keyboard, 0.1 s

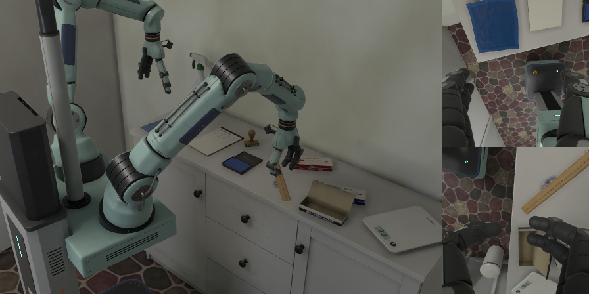R 230 1004 1532, -1 100 -1, 65 1 76, 40, tips 0 -33 159, 15 30 160, -15 30 160. L -259 849 1951, 0 100 0, 62 0 -79, 152, tips 0 92 177, 15 -91 178, -15 -91 178. Camera 1149, 1 51 86, 100 -1 0

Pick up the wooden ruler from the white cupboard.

R> d2 f4 w13 e4 x2 thumb 0 -1 -2
